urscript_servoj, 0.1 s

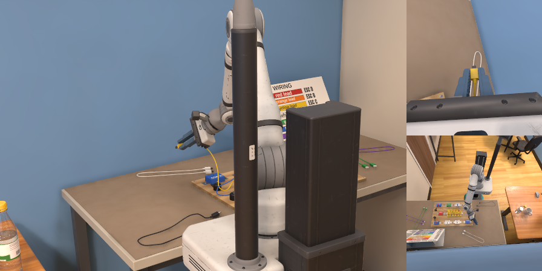R joints 18 31 118 96 43 -18, 642 -30 978, 63 51 -58, 72 -12 68, 14. Torso joints 514. Base. Camera -1044 737 1576, 85 -43 -29, -46 -89 -3
servoj([0.3164, 0.5473, 2.0510, 1.6802, 0.7578, -0.3078])
rq_move(223)
set_torso([0.514])
set_base([0.000, 0.000, 0.0000])

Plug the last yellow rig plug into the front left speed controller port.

servoj([0.3638, 0.5131, 2.0763, 1.5426, 0.7939, -0.4941])
rq_move(254)
